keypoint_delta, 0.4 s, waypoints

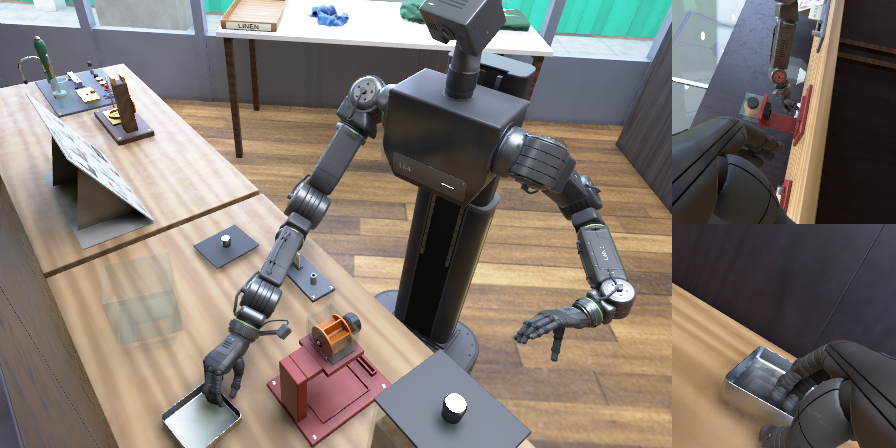R -177 860 485, -2 88 -47, -64 -38 -67, 20, tips 13 23 104, 20 55 105, 5 56 106, -9 34 56, -18 33 50. L 474 841 607, -47 69 -55, 88 45 -17, 81, tips 13 10 103, 18 -89 104, 3 -90 105, -11 -90 102, -24 -88 86. Camera 880, 3 64 76, 100 -5 0

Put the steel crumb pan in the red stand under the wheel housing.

R500500500491494491510505511t500507500i500492500m500490499r500500499l500500500
